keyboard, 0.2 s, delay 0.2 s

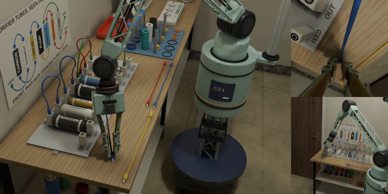R -82 1037 1047, 9 92 -38, 97 0 24, 14. Base. Camera 1075, 3 59 81, 100 -5 0

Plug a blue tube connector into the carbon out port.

> r7 w2 x14
